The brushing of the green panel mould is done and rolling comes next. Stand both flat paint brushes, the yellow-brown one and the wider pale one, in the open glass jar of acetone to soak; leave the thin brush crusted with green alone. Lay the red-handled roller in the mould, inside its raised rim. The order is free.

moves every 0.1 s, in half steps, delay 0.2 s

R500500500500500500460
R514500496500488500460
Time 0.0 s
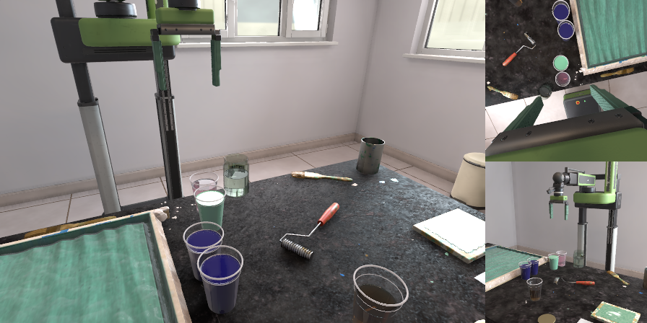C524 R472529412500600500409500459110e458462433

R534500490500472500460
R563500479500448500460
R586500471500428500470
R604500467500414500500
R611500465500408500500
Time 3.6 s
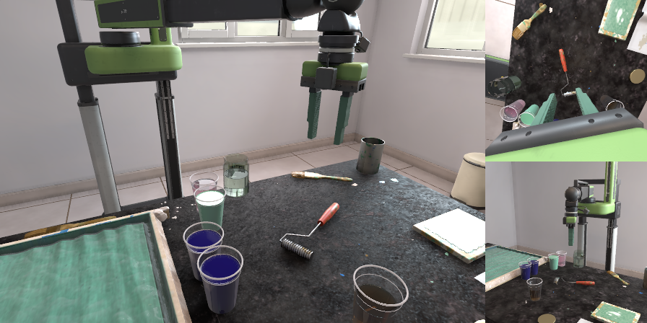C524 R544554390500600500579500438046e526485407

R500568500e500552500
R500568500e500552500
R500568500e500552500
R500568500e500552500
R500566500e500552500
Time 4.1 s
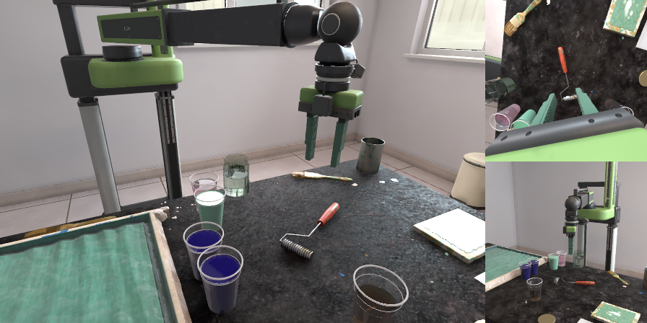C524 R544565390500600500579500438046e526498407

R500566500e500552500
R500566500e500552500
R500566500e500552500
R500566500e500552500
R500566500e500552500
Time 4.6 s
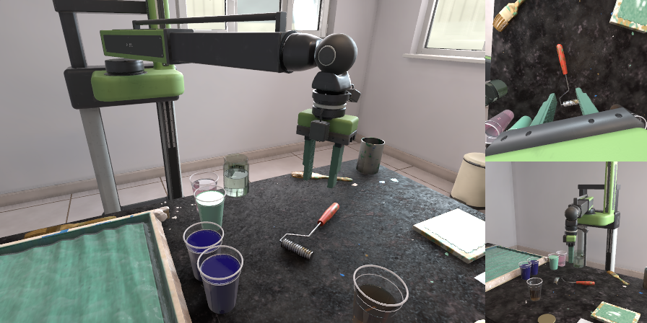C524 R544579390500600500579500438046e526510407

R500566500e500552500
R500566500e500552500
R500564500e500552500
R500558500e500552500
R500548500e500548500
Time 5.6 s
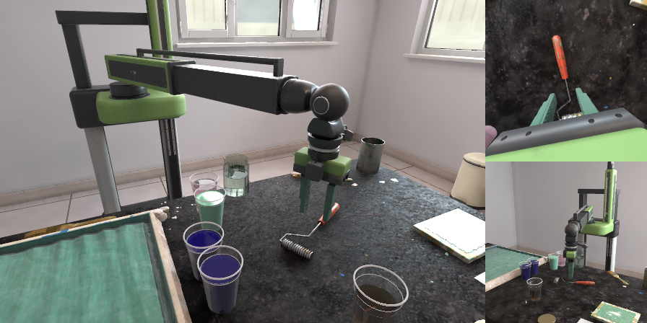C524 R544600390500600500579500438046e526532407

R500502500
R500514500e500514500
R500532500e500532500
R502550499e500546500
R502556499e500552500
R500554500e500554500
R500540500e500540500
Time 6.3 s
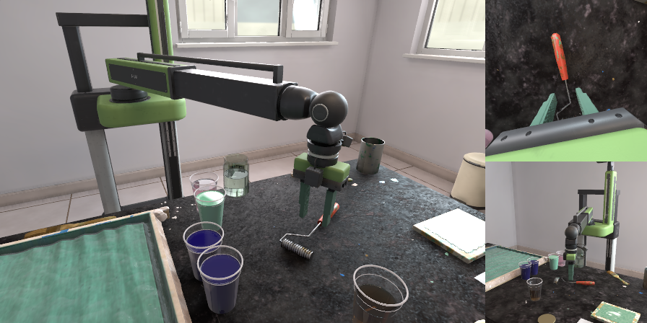C524 R544603390500600500579500438046e526537407

hold
hold
hold
hold
hold
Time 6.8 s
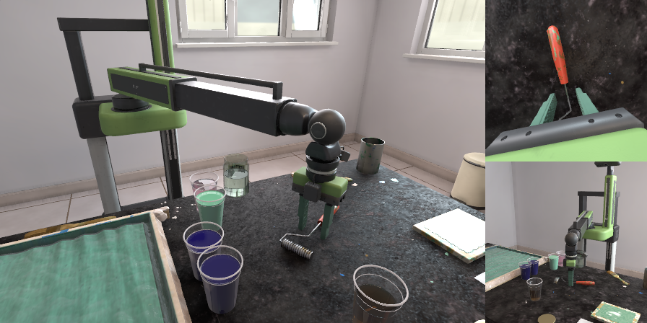C524 R544612390500600500579500438046e526545407

R500500500500500500460
R500500500500500500460
R500500500500500500460
R500500500500500500472
hold
hold
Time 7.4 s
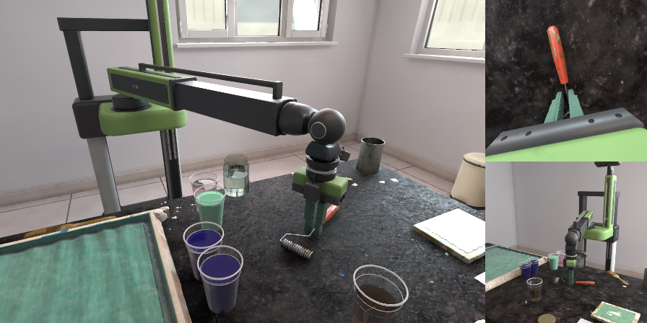C524 R544612390500600500579500438007e526545407

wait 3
R500490500e500490500
R500476500e500476500
R500458500e500460500
R500442500e500450500
R500432500e500446500
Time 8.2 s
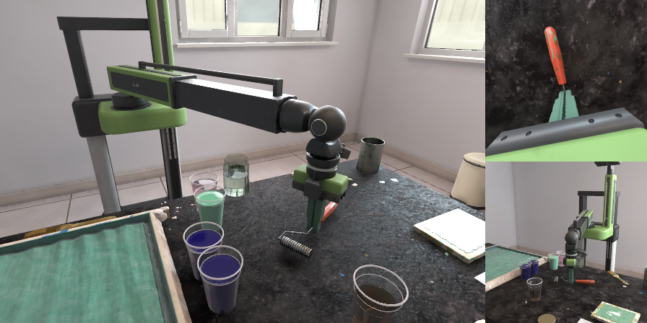C524 R544609390500600500579500438003e526543407

R500432500e500446500
R500434500e498446501
R500432500e500448500
R500434500e498448501
R500434500e498448501
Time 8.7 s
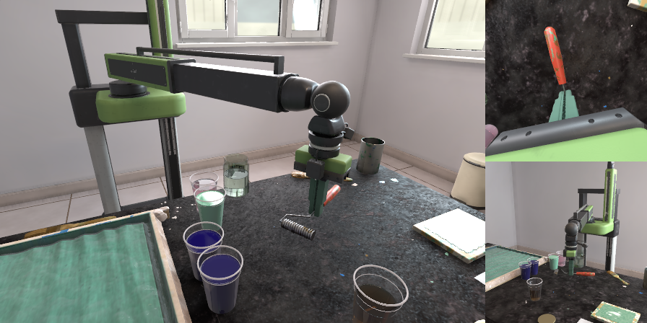C524 R544597390500600500579500438003e526531407

R500436500e498448501
R500444500e498448501
R500458500e498460501
hold
hold
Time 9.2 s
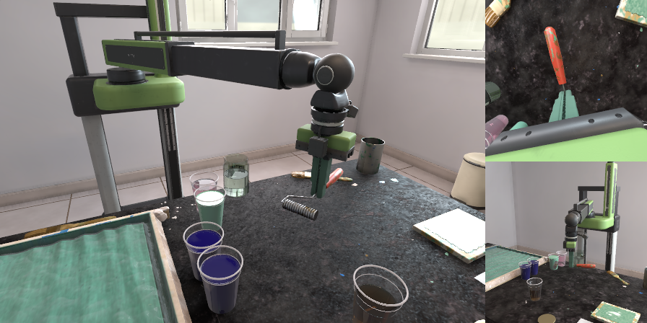C524 R544585390500600500579500438003e526519407

hold
hold
hold
R472500489500514500500
R438500478500530500500
R399500460500548500500
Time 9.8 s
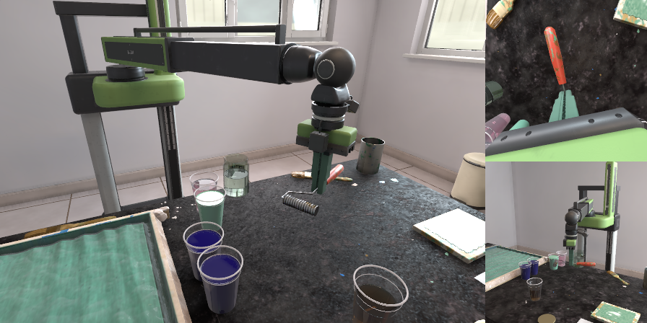C524 R544583390500600500579500438003e526516407

R373500450500560500500
R358500446500568500500
R355500443501570502500
R354500442501572502500
R354500442501572502500
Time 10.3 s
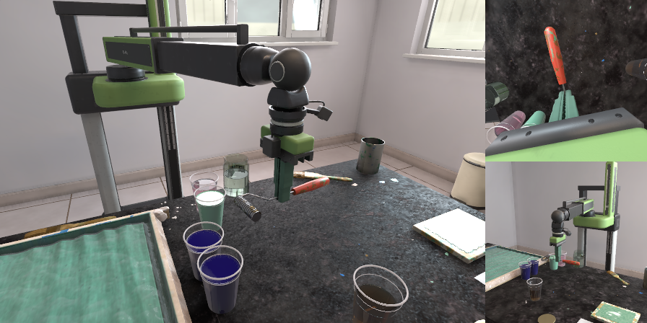C524 R522583381501600500551500414003e506516400

R354500442500572500500
R355500443498572501500
R355500443499572503500
R355500443501572502500
R355500443501572502500
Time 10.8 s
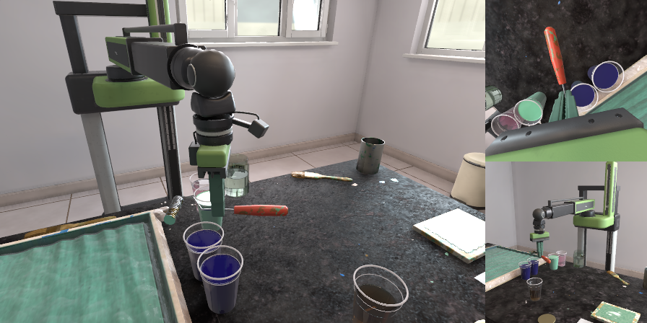C524 R486583367501600500490500400003e476516389

R355500443500572500500
R355500443499572503500
R357500444499570503500
R382500452499560503500
R414500465500544500500
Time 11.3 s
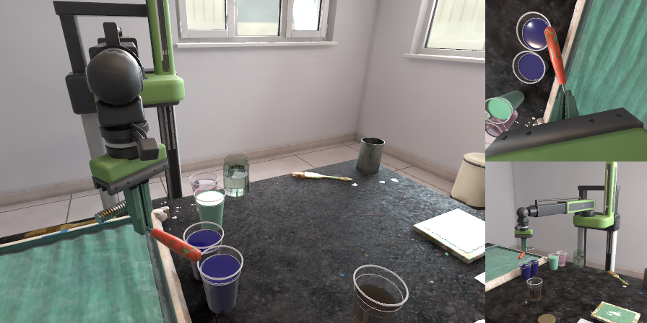C524 R452583354500600501438501422003e447516378

R452500481500524500500
hold
hold
hold
hold
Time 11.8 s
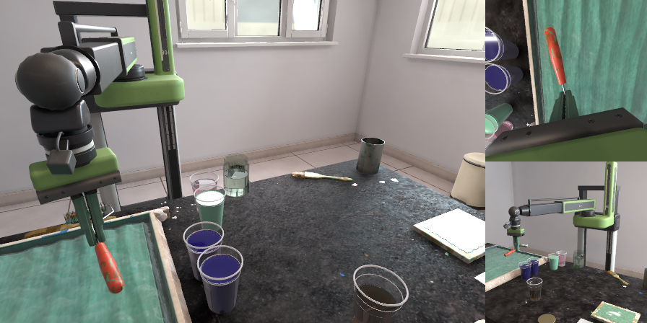C524 R438583348500600501420501440003e431516372

hold
R500504500
R500516500e501518502
R500534500e501534502
R500552500e501546502
R500564500e501552502
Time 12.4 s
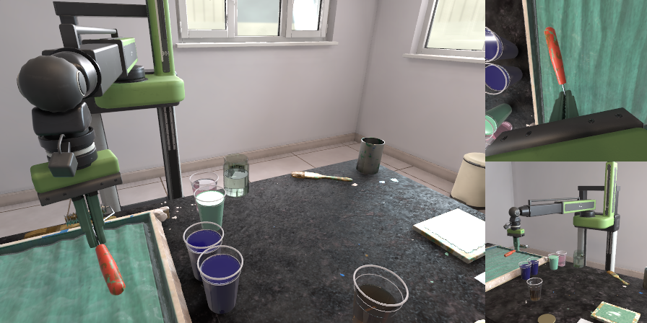C524 R438585348500600501420500440003e431517372

R500566500e501554502
R500566500e501554502
R500564500e501552502
R500560500e501552502
R500550500e501550502
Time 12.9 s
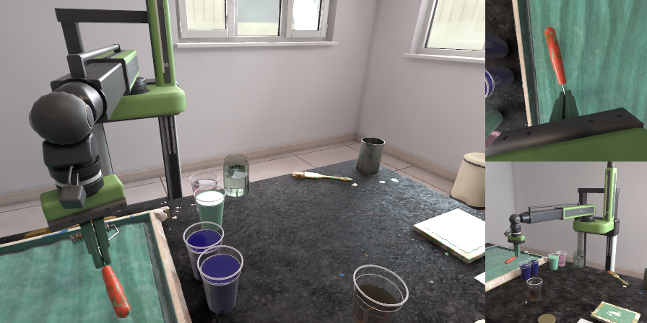C524 R438597348500600501420500440003e431529372

hold
hold
hold
hold
hold
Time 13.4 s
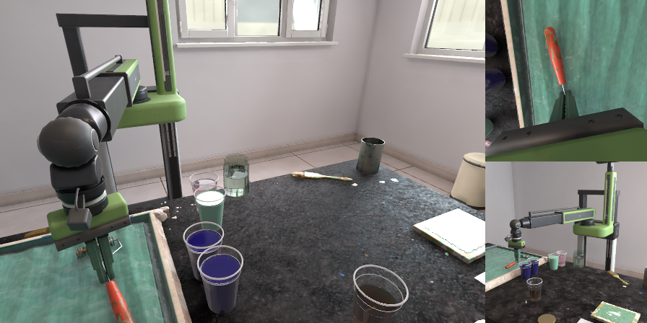C524 R438605348500600500420500440003e431538372

R500500500500502500533
hold
hold
hold
hold
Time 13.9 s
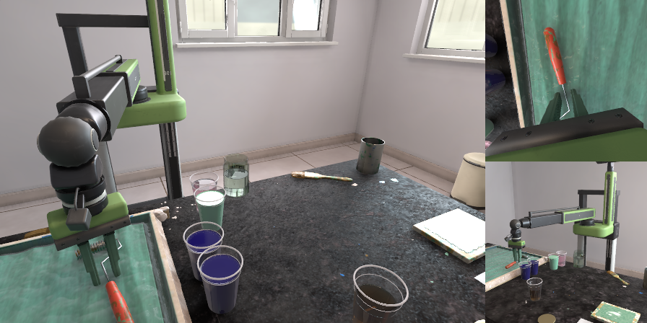C524 R438604348500600501420500441031e431537372

hold
R500498500
R500484500e501484502
R500466500e501466502
R500450500e501454502
R500446500e501448502
R500454500e501454502
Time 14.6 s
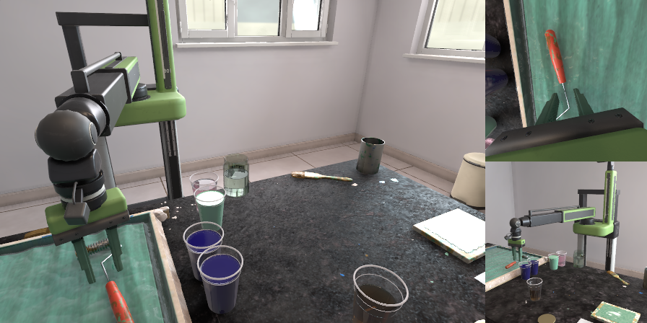C524 R438601348500600501420500441036e431535372

R500470500e501470502
hold
hold
hold
R485500521497484507494
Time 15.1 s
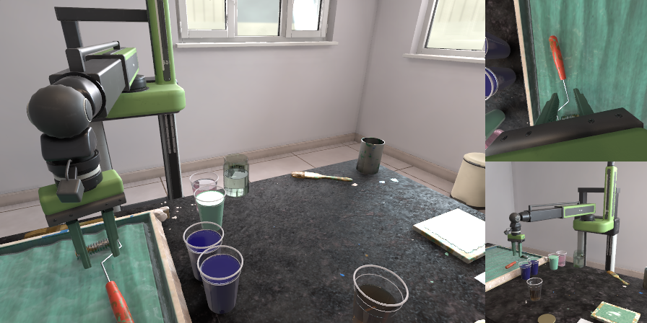C524 R438593348500600501420500440036e431526372

R466498548497466514500
R445496578495444522500
R430492599497430528500
R422488609500420533500
R420484613505418537500
R423480611509418540500
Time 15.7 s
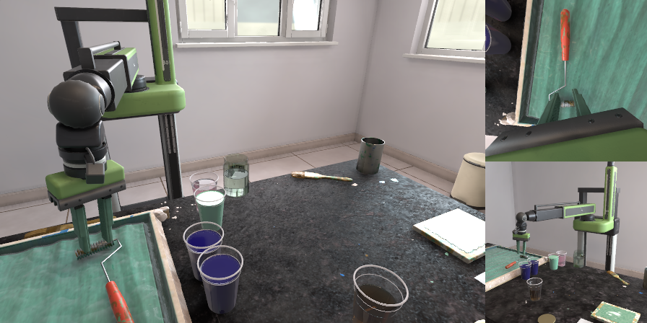C524 R429593360489599496441490420030e430526387

R425478609511420540500
R427474608514420541500
R429470605517424541500
R442472584515438538500
R459478562511454529500
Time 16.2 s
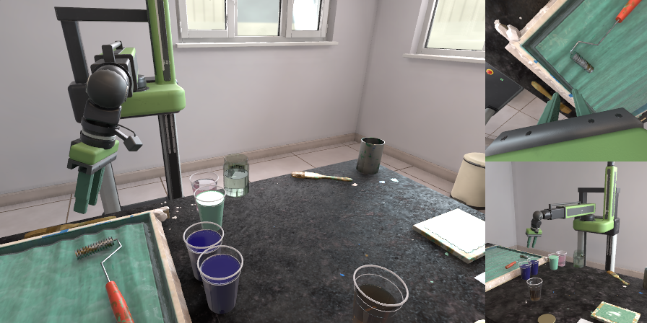C524 R412589385466593486505487401030e427526418

R477486534508474516500
hold
hold
R500500500
hold
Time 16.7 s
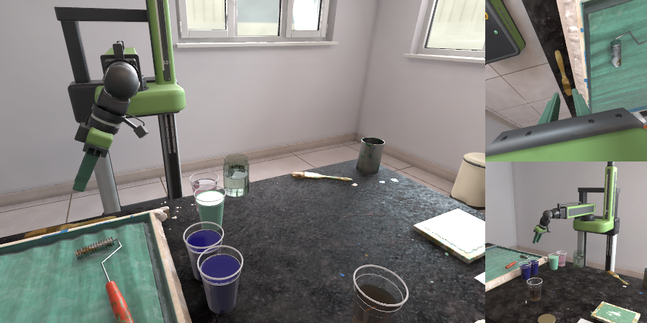C524 R403584398454587480539499408030e425526435

hold
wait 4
R500504500
R500516500e502516499
R500532500e502532499
R502548499e499544498
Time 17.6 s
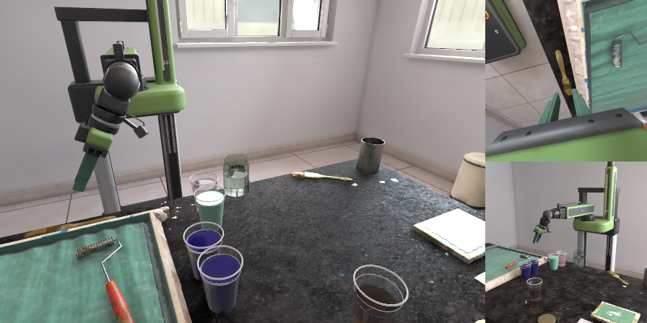C524 R403584398454587481538500408030e425526434

R502562499e495552496
R500566500e493554497
R500564500e494554499
R500564500e496554498
R500562500e497552499
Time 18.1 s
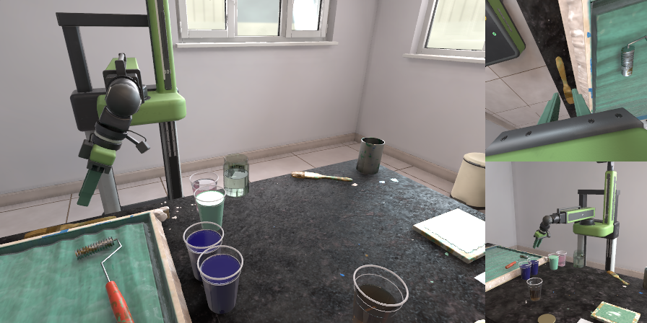C524 R404594398455587481538500408030e425536434

R500562500e499552498
R500556500e503552501
R500546500e507552503
R500530500e507534503
hold
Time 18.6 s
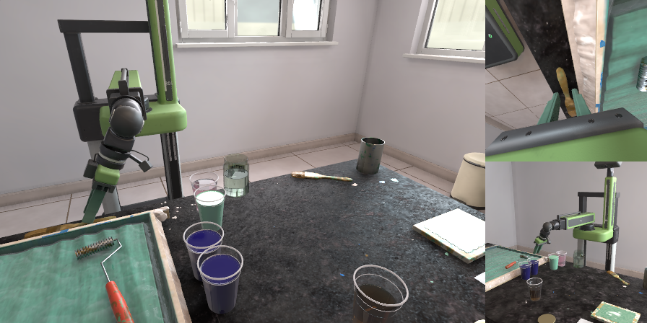C524 R403608398455587481538500408030e425548434

hold
hold
R500498500500500500483
hold
R500500500
hold
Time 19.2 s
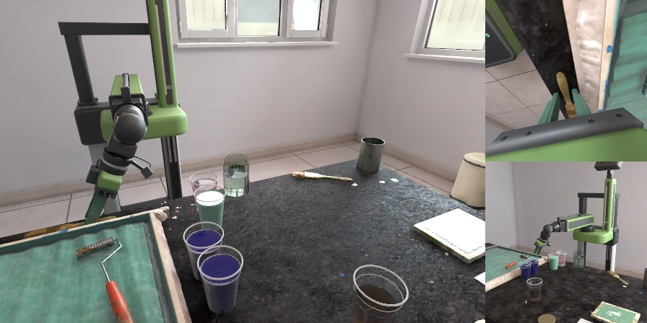C524 R403611398454587481538500408023e425553434

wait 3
R500492500e500492500
R500482500e500482500
R499468498e500468500
R499456498e502458499
R500444500e504450502
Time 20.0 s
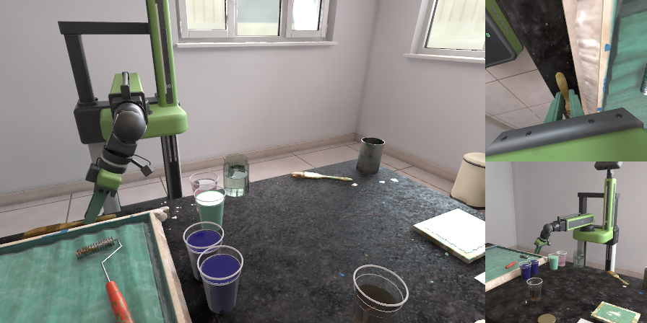C524 R403610398454587481538500408016e425551434

R500434500e509446504
R500434500e507446503
R500434500e506446501
R500438500e503448501
R500436500e503448501
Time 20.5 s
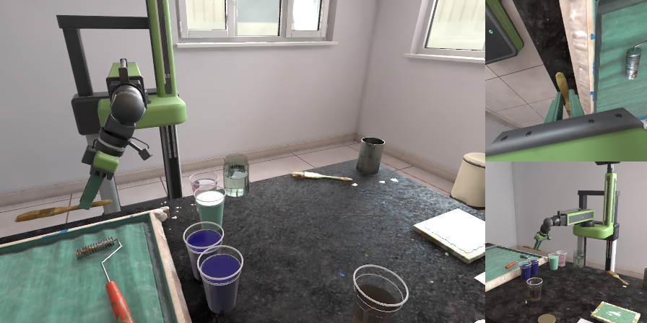C524 R403598398453586480538500408016e426540435

R500438500e503448501
R500440500e500448500
R500438500e503448501
R500438500e502448499
R500438500e503448501
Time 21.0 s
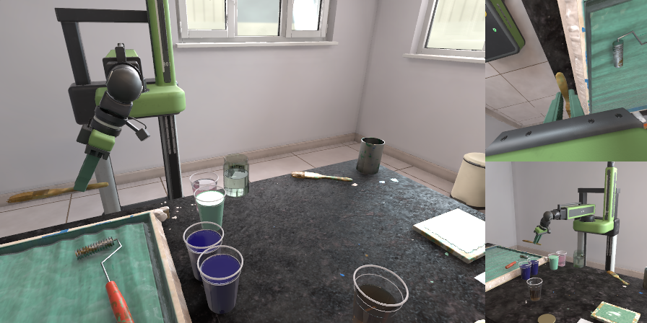C524 R403585398453586480538500408016e426528435

R500440500e500448500
R500438500e502448499
R500438500e502448499
R500438500e502448499
R500444500e499448498
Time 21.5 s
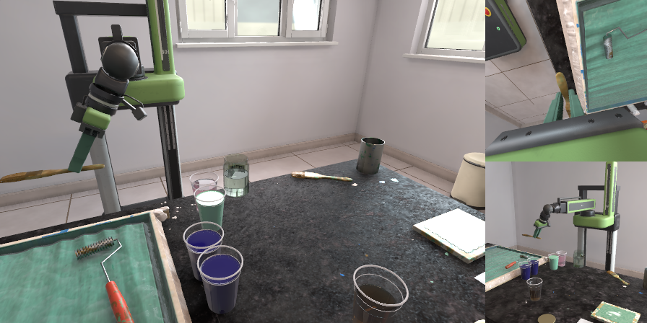C524 R403573398453586480538500408016e426515435

R499454498e493450497
R499468498e495464496
hold
hold
hold
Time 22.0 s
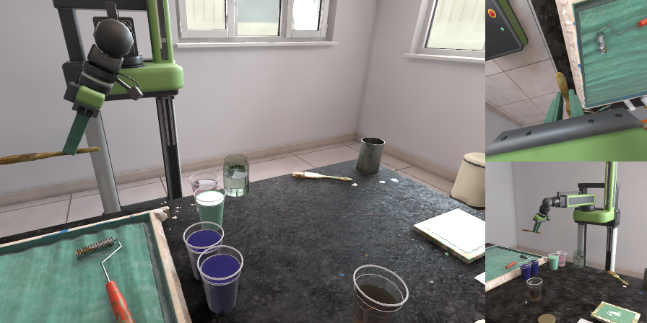C524 R403562398454587481538500408016e425504434

R518496510487514499500
R539492520473530496500
R565486535456548490500
R581482541443560484500
R595480541436564477500
